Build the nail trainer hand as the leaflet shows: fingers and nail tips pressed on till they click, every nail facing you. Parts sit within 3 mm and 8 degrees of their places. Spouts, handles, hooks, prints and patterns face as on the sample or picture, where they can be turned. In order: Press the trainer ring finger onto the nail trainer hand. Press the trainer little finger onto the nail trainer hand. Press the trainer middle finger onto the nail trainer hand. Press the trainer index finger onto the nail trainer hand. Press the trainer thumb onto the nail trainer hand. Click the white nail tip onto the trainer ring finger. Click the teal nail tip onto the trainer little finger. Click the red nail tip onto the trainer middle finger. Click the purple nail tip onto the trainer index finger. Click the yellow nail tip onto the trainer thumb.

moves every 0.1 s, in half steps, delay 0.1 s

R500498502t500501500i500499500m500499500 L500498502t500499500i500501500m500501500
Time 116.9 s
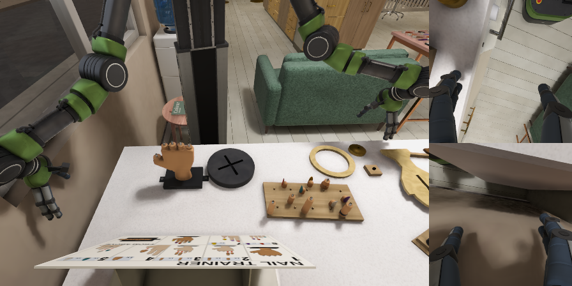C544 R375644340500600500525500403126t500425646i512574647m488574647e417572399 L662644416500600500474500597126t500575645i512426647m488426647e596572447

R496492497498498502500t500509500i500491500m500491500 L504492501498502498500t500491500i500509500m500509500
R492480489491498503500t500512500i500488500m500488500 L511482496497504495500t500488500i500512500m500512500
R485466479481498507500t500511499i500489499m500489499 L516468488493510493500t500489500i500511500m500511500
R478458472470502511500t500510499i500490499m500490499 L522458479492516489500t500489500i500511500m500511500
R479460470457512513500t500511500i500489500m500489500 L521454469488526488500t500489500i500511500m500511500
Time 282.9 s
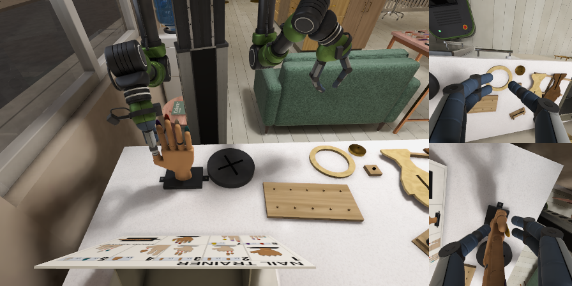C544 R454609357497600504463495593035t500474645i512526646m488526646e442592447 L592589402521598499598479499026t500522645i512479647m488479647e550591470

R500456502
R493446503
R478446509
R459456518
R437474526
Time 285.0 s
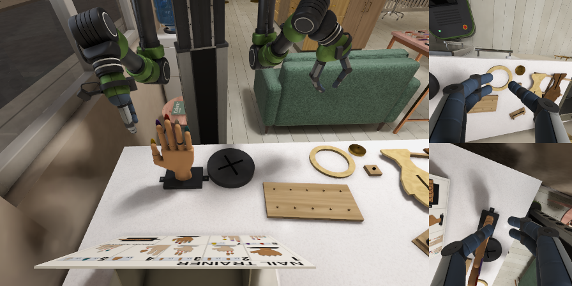C544 R443593362500600505459496591019t500483643i512519645m488519645e441591442 L591589402521598499598479499026t500522645i512479647m488479647e550591470

R580436481502490488500
R574452484502490490500i500503501
R563474488502492490500
R541500495503496492500t500499500
R522520500
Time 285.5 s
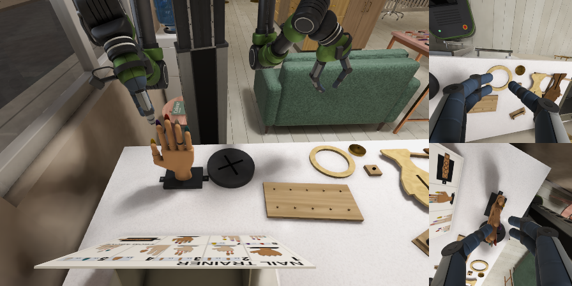C544 R459582357507600506452498588027t500477646i512522647m488522647e443589428 L592589402521598499598479499026t500522645i512479647m488479647e550591470

R508532501
R502536502
R500536502
R500534502
R500530502
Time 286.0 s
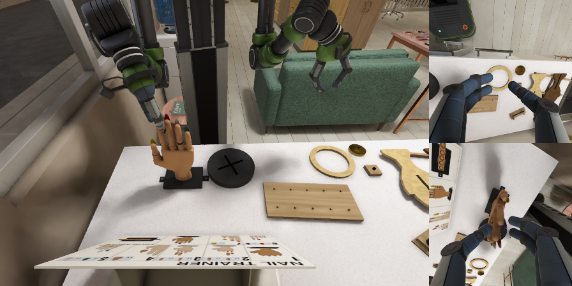C544 R462587357509599508452498588028t500477646i512522647m488522647e443590432 L591589402521598499598479499026t500522645i512479647m488479647e550591470

R500524502
R500516502
hold
hold
hold
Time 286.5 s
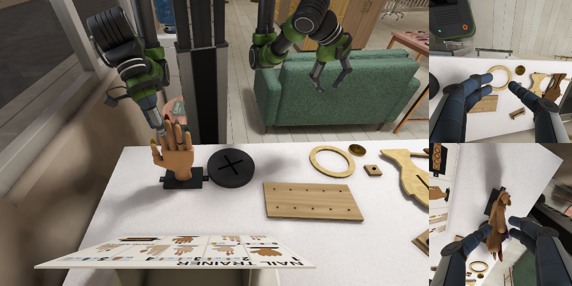C544 R462592357509599508452498588028t500477646i512522647m488522647e443590435 L592589402521598499598479499026t500522645i512479647m488479647e550591470

R499498504
hold
Rt500506500i500495500m500495500
hold
Rt500506500i500495500m500494500
Rt500506500i500495500m500494500
Rt500506500i500495500m500495500
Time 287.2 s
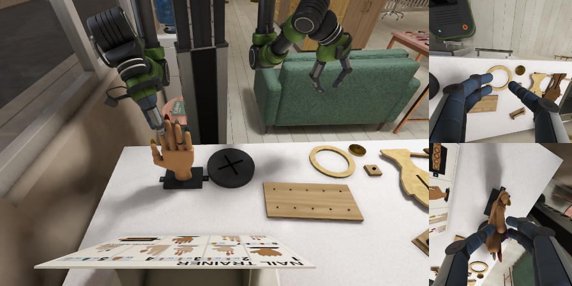C544 R462592357509599508452498588017t500483646i512517647m488516647e443590436 L592589402521598499598479499026t500522645i512479647m488479647e550591470

Rt500506500i500495500m500494500
Rt500500499i500495500m500494500
Rt500500499i500495500m500499499
Ri500494500
Rt500508497i500496498m500493497
Rt500519491i500488494m500484494
Rt500524487i500484491m500480491
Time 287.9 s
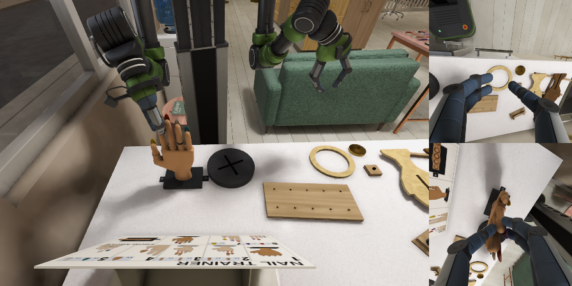C544 R462592357509599508452498588009t500486646i512510647m488512647e443590436 L591589402521598499598479499026t500522645i512479647m488479647e550591470

R500498502498502502500t500523489m500481492
R502498502497504508500
R504498503496506513500t500521490
R504498503495506517500
R504498503495504515500
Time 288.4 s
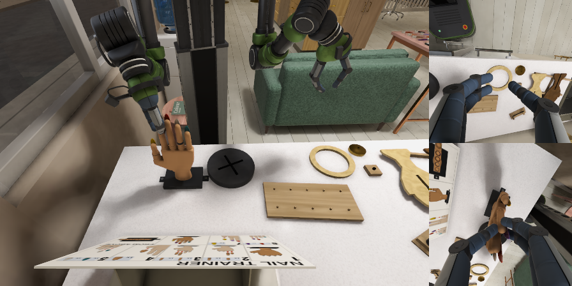C544 R462592357506600506454497588005t500489644i512509646m488511647e444590436 L591589402521598499598479499026t500522645i512479647m488479647e550591470

hold
R500498502497502506500
hold
hold
hold
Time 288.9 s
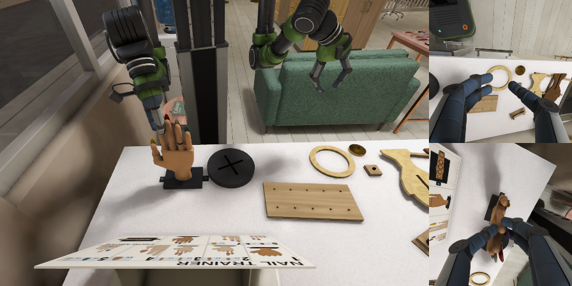C544 R462592357498600504456496590005t500489644i512509646m488511647e444591437 L592589402521598499598479499026t500522645i512479647m488479647e550591470

hold
R500500502504502501500
R500502502506504503500
R500506500
R500510502
R500514502t500523488i500482491m500478490
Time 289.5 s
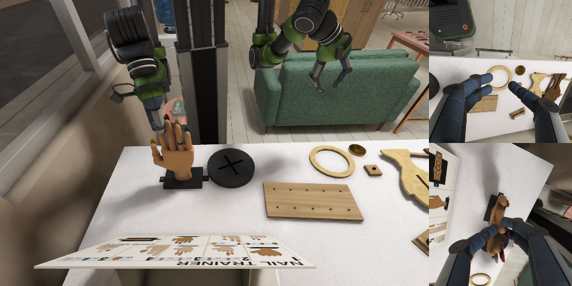C544 R462593357497600506457493590005t500489644i512509646m488511647e445590436 L592589402521598499598479499026t500522645i512479647m488479647e550591470

R500518502t500525486i500479490m500475488
R500522502t500528483i500478488m500473486
R500526502t500527484
R500530502502500500500t500528483m500474487
R499534504
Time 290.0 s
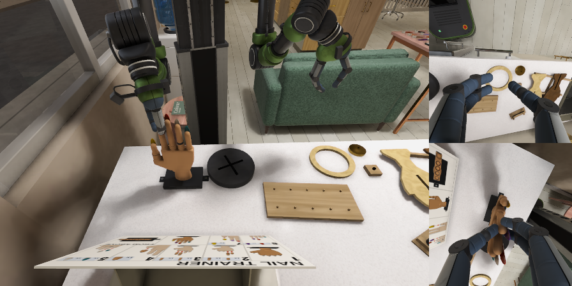C544 R462593357497600506458494590003t500490643i512509645m488511646e445590436 L592589402521598499598479499026t500522645i512479647m488479647e550591470

R499538504
R498500502
hold
hold
R500502502
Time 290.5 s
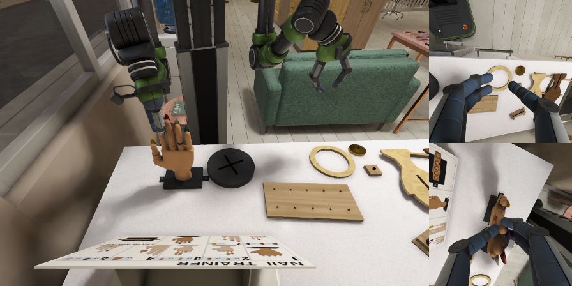C544 R462593357497600507458492590003t500490643i512509645m488512646e445590435 L592590402521598499598479499026t500522645i512479647m488479647e550591470

R499502504498500500500
hold
R499500504
R499496504
R499494504
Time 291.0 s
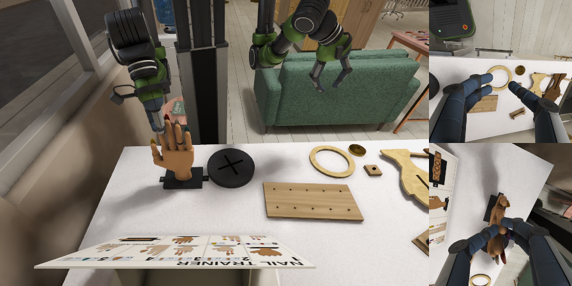C544 R462593357497600507458493590003t500490643i512509645m488512646e445590435 L592589402521598499598479499026t500522645i512479647m488479647e550591470

Rt500525486i500479490m500475488
Rt500520490i500484493m500479491
Rt500519491m500480492
Rt500520490
hold
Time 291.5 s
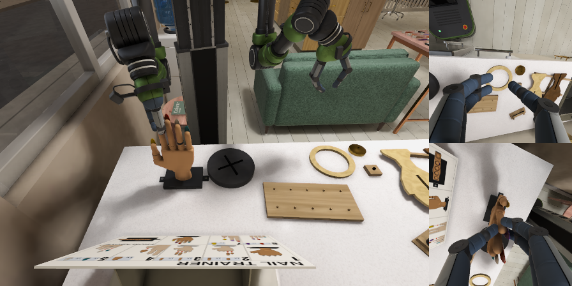C544 R462593357497600507458493590004t500489644i512509646m488511647e445590435 L591589402521598499598479499026t500522645i512479647m488479647e550591470

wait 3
R500494502
hold
hold
Rt500516493i500488495m500485494
Rt500505498i500496498m500495498
Rt500499500i500501500m500501500
Rt500498500i500502500m500502500
Rt500497500i500503500m500503500
Rt500496499i500504499m500504499
R499498504t500488500i500514499m500513499
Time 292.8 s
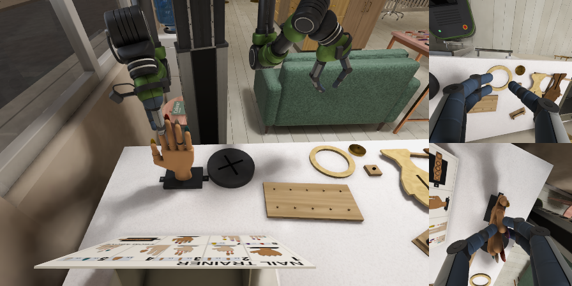C544 R462592357497600506458493590011t500485645i512512647m488515647e445590435 L592589402521598499598479499026t500522645i512479647m488479647e550591470

Rt500490501i500515500m500513499
Rt500493501i500510500m500507500
Rt500497501i500503501
R500498502m500499500
R500488502
R500474502
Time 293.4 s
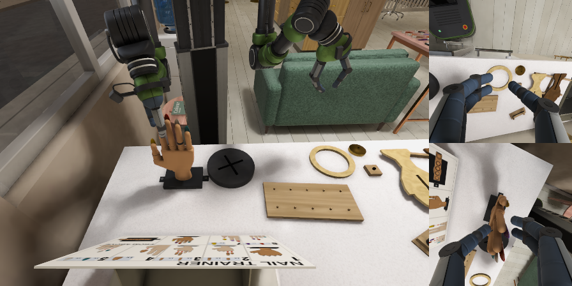C544 R462592357497600506458493590034t500475645i512525647m488526647e445590435 L592589402521598499598479499026t500522645i512479647m488479647e550591470

R500458502
R497448504
R482446509
R465450515
R441470525
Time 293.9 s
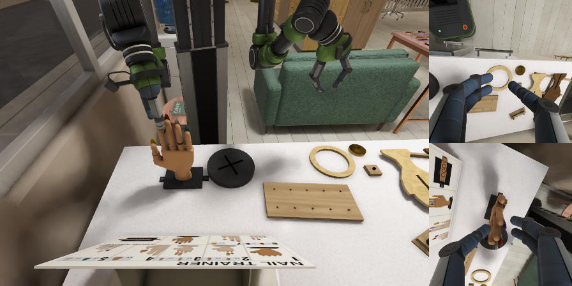C544 R462584357497600506458493590034t500474646i512525647m488525646e446589429 L592589402521598499598479499026t500522645i512479647m488479647e550591470

R426488531
R424502534
R432506530
R447506524
R463506516
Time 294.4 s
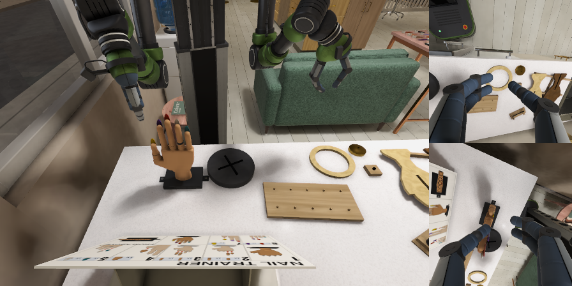C544 R448581362497600506458493590034t500474646i512525647m488525646e442590432 L591589402521598499598479499026t500522645i512479647m488479647e550591470

R480504511
hold
hold
hold
hold
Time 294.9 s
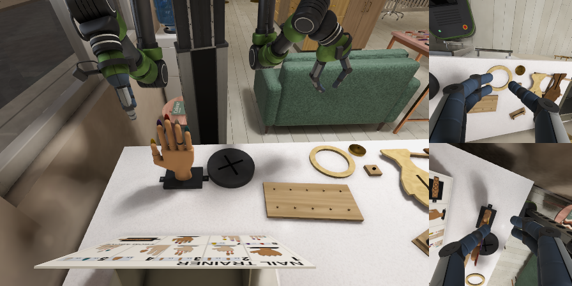C544 R444582364497600506458493590034t500474646i512525647m488525646e441590434 L592589402521598499598479499026t500522645i512479647m488479647e550591470

hold
R500500502
hold
hold
hold
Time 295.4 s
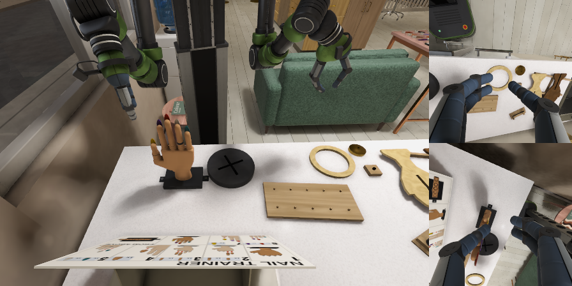C544 R443583364497600506458493590034t500474646i512525647m488525646e441590434 L591589402521598499598479499026t500522645i512479647m488479647e550591470

done
